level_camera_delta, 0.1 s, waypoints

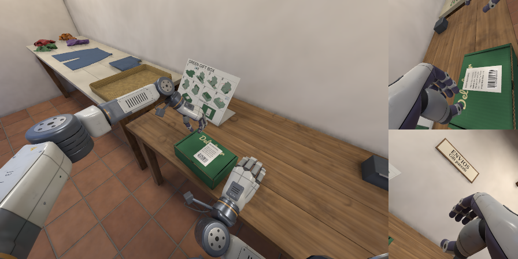R 171 438 256, 59 49 64, 26 -87 43, 44, tips 15 17 124, 21 76 126, 4 76 125, -13 77 122, -28 78 110. L 5 462 465, 12 99 4, -98 11 18, 17, tips 15 -31 124, 21 -63 125, 4 -63 125, -13 -64 122, -27 -66 109. Base. Head -7 45. Camera 640, 0 70 71, 100 0 0

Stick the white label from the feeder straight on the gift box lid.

R499501500500500500499t500500500i500500500m500500500r500500500l500500500 L434462530500500500513t500507500i500493500m500494500r500494500l500494500 B500500500 E500497
